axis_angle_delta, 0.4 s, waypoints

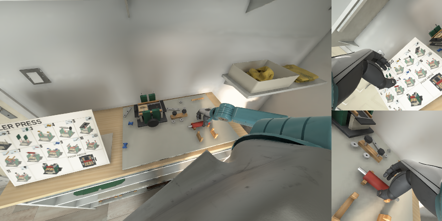R 308 -484 938, 0 0 -100, 93 -37 0, 45, tips 15 17 125, 24 77 126, 7 77 126. L 449 294 1184, 43 -20 -88, -80 37 -47, 40, tips 15 -19 124, 24 -75 125, 6 -74 125. Base. Head -36 47. Camera 94 -47 1502, 55 -40 -73, -59 -81 0

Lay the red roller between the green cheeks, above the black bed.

right position: 0.0 0.0 -2.2; rotation: 0.91 -0.12 -0.39 0.3; gripper: 4.5; thumb: 0.0 0.0 0.0; index: 0.0 0.0 0.0; middle: 0.0 0.0 0.0
left position: 0.0 0.0 0.0; gripper: 3.9; thumb: 0.0 0.1 0.0; index: 0.0 0.1 0.0; middle: 0.0 0.0 0.0
base: 0.0 0.0 0.0
